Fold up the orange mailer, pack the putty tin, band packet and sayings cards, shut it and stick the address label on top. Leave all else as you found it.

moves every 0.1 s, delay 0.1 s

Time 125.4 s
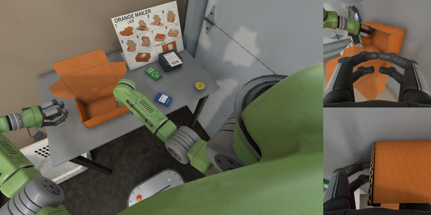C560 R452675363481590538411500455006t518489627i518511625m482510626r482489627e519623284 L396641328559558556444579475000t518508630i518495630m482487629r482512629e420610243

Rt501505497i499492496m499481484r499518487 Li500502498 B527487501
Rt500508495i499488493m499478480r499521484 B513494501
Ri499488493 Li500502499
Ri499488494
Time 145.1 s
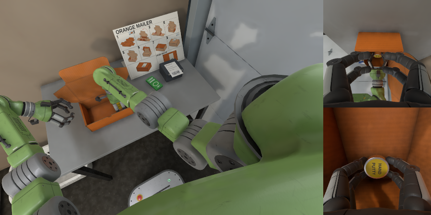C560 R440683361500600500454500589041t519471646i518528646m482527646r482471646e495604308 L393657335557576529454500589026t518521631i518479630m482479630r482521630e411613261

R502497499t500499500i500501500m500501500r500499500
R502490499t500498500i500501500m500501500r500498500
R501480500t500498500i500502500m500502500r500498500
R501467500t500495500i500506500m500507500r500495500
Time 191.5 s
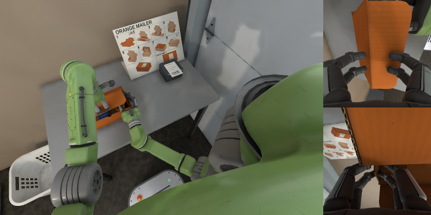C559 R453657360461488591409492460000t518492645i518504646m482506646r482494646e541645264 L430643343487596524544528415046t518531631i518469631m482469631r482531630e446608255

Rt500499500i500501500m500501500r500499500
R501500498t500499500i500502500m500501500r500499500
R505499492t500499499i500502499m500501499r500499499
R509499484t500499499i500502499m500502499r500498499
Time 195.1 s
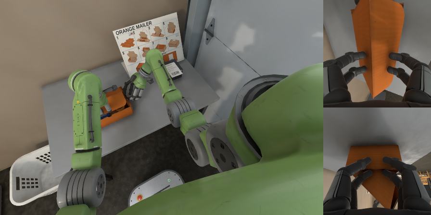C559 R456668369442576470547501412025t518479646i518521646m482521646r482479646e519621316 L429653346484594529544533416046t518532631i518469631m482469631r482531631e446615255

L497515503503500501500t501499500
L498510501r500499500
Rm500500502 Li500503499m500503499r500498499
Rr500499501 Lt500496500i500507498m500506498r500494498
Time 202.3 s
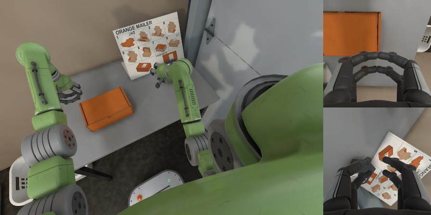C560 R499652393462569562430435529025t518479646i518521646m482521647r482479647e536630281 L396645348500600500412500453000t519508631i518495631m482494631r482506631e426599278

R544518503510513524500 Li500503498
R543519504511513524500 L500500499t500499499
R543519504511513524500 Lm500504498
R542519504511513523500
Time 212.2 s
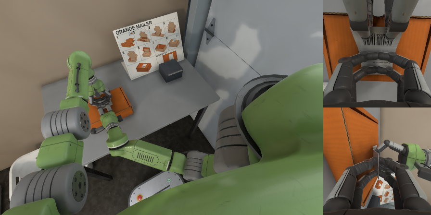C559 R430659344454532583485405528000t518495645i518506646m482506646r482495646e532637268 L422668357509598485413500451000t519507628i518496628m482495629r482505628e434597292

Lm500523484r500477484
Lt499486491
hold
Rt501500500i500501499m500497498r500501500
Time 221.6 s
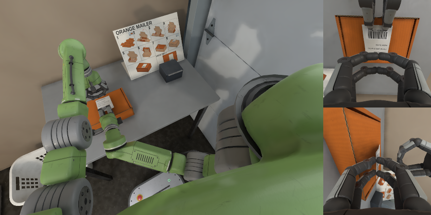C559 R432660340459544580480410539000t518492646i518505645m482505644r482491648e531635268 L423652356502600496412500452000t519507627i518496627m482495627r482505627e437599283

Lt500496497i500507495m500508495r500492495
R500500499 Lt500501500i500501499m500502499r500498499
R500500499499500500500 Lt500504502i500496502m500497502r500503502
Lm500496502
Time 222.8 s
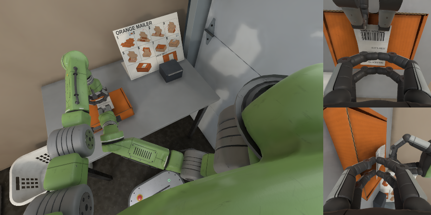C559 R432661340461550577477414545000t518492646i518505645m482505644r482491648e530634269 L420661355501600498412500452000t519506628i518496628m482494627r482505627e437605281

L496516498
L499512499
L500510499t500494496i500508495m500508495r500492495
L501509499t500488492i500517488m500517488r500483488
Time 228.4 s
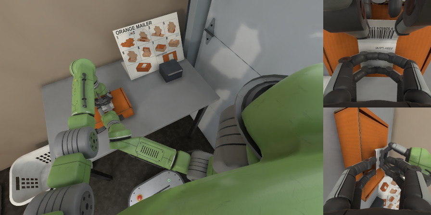C559 R433660338450550571472413541021t518492647i518529646m482530646r482490649e536634268 L422669358500600501412500452000t518505629i518496629m482495628r482505628e438609282

R504500494501493501500
R503501496501495500500
hold
hold
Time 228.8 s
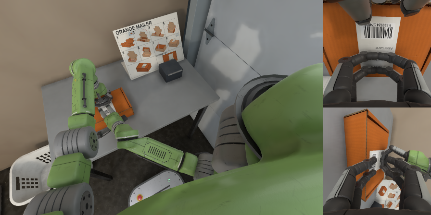C559 R434660336443548567469412537021t518493646i518529647m482530646r482490649e541634266 L422669358500600501412500452000t518505629i518496629m482495628r482505628e437608283

R500500500
hold
hold
R505497491502501502500t500487500i500491500m500490500r500490497
R511494482505503504500t500482500i500496500m500496500r500485497 L501507497
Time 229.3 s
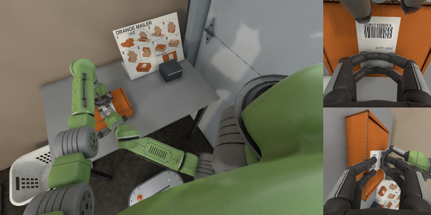C559 R435660335443548567469412536021t518492646i518529647m482529646r482490649e541634265 L422669358500600501412500452000t518505629i518496629m482495628r482505628e438608283

R520493478507505506500t500479500i500504500m500503500r500480498 L501501497
R528493481509506507500t500485500i500509500m500509500r500484500 L502494496
R536494484510508507500 L507489493
R541494485511509508500 L512486490t500486490i500522483r500478484
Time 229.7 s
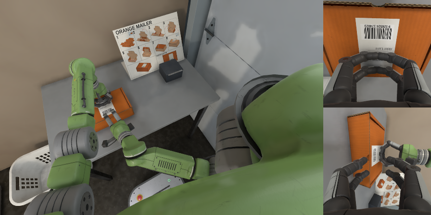C560 R446657326446534577480406528048t518468647i518532647m482532647r482469647e556634262 L423667356500600500412500452000t518506629i518496629m482495629r482505629e439608280

R543494486512510508500r500498500 L517492485501500500500
R541495488512509507500 L519499483501500501500
R526497493508506505500 L520504483501500501500m500521484
L517505485501500501500
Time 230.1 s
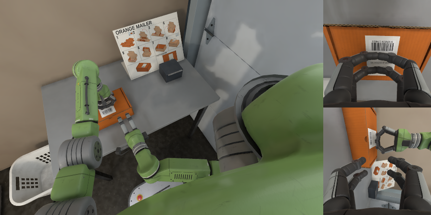C559 R461654322452519585490402516050t518467647i518533647m482533646r482467647e566633265 L430665351499600501412500452000t518506629i518496629m482495629r482505629e441611276

L511508490501500500500t501487491i500520485m500519486r500481486
L504511496t500492494i500514490m500513491r500486490
L500512499t500496497i500508495m500507495r500492495
L500510499t500501500i500501499m500501499r500499499
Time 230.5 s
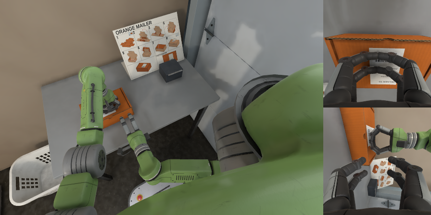C559 R462654322453517586492402515050t518467647i518533647m482533646r482467647e568633266 L433669348499600503412500452000t518506629i518496629m482495629r482505629e444615271

L500508498t500498499i500504498m500503498r500497498
L499506498t500492495i500513492m500513492r500487492
L498499497t500486491i500520485m500520485r500480485
L497491496t500485490i500521484m500521485r500479484
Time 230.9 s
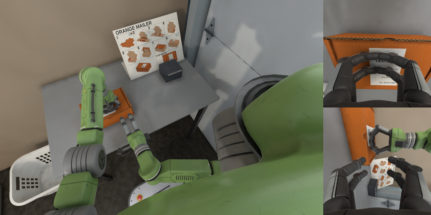C559 R461654322453517586492402515050t518467647i518533647m482533646r482467647e567633266 L433670348499600502412500452000t518506628i518496628m482495628r482505628e443615271

L491489493
L486493491r500479485
L489502492
L495508496i500522484m500521485
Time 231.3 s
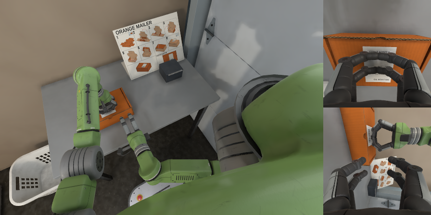C559 R462654322453517586492402515050t518467647i518533647m482533646r482467647e567633266 L429667346499600503412500452000t518506628i518496629m482495628r482505629e442615269

L499511499r500478484
L500510500
L501508499t500488492i500519486m500519487r500481486
L501506498t500486490i500521484m500521484r500479484
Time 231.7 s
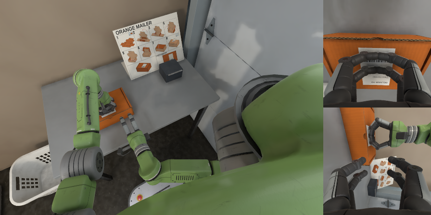C559 R461654322453517586492401515050t518467647i518533647m482533646r482467647e567633266 L428670346498600503412500452000t518506629i518496629m482495629r482505629e442616269

L500499498
L497491496t500485490i500522484r500478484
L491489493
L487493491
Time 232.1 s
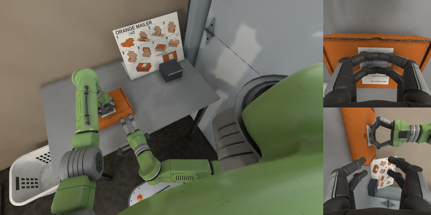C560 R462654322453517586492402515050t518467647i518533647m482533646r482467647e567633265 L427667344499600502412500452000t518505629i518496629m482495629r482505629e442615267

L490502492
L495508496
L499511499
L500510500
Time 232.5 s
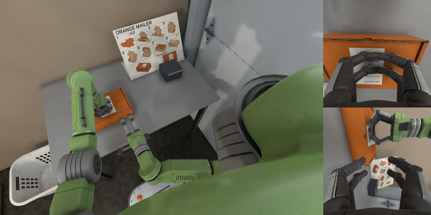C559 R462654322453517586492402515050t518467647i518533647m482533646r482467647e567633266 L424669343499600502412500452000t518505629i518496629m482495629r482505629e441616267

L500508499
hold
hold
hold
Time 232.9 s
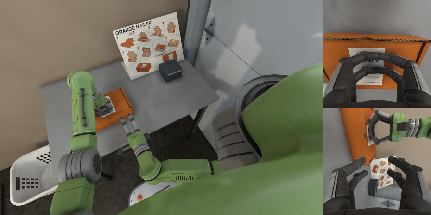C559 R461654322453517586492401515050t518467647i518533647m482533646r482467647e567633266 L424670344499600503412500452000t518505629i518496629m482495629r482505629e440617268

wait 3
R499500501
hold
hold
R499500500
L500507499t501486490i500522484m500521485r500479484
L500501499t501495496i500511492m500511492r500489492
L500493498t500512503i500490501m500490501r500510501
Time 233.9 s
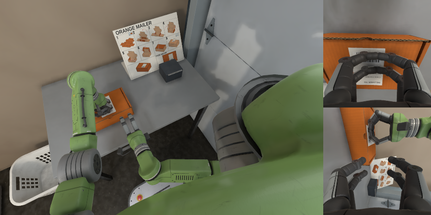C559 R461654322453517586492401515050t518467647i518533647m482533646r482467647e567633266 L424669344499600503412500452000t518505629i518496629m482495629r482505629e440617268

L499483497t500524504i500473503m500474503r500526503
L497474494t500524504i500472503m500473503r500527503
L490471486502500499500t500517502m500480502
L482472479504501499500
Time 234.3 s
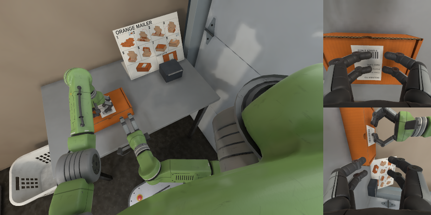C560 R461654322453517586492402515050t518467647i518533647m482533646r482467647e567633265 L424664342499600503412500452034t519526633i518476632m482476631r482524632e441614266

L474474474505501498500
L469477471505500498500t500500498
L467478469505500497500
L468478469506500497500
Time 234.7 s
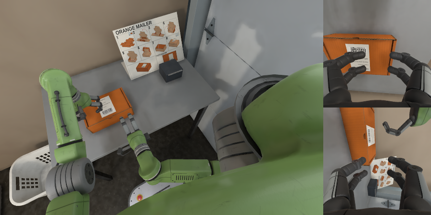C559 R461654322453517586492402515050t518467647i518533647m482533646r482467647e567633266 L414653333501600510412506453050t518533633i518468632m482467632r482533632e437614258

L468477469506501498500
L468478468505501498500
L468478469505500498500
L471480471505500498500
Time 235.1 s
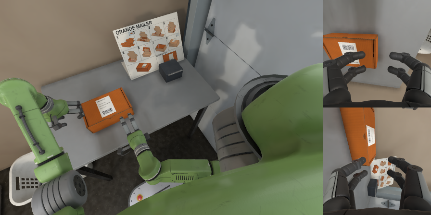C559 R461654322453517586492402515050t518467647i518533647m482533646r482467647e567633266 L399643319505598519412514455049t518533632i518467632m482467632r482533632e433611247

L481487481
L492494492501500499500
hold
hold
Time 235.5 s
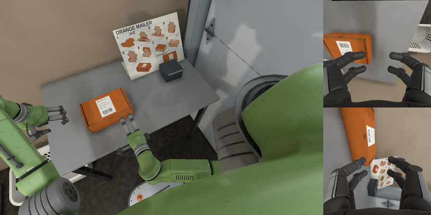C559 R461654322453517586492402515050t518467647i518533647m482533646r482467647e567633266 L392638314507597524412517455049t518533632i518467632m482467632r482533632e432610245

hold
L501500499
hold
hold
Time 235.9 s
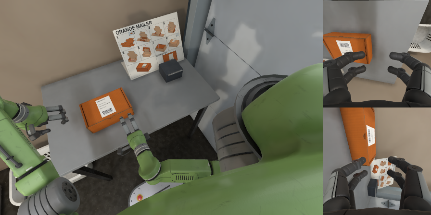C559 R461654322453517586492402515050t518467647i518533647m482533646r482467647e567633266 L392638314507597523412517455049t518533632i518467632m482467632r482533632e431610244

hold
hold
hold
hold
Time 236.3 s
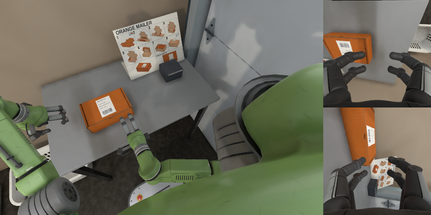C559 R461654322453517586492402515050t518467647i518533647m482533646r482467647e567633266 L392638314507597523412517455049t518533632i518467632m482467632r482533632e431610244

hold
hold
hold
hold
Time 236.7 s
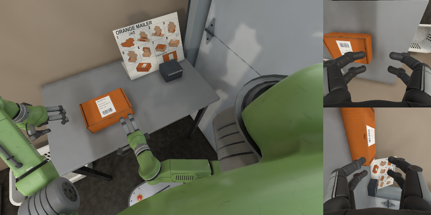C559 R461654322453517586492402515050t518467647i518533647m482533646r482467647e567633266 L392638314507597523412517455049t518533632i518467632m482467632r482533632e431610244

done
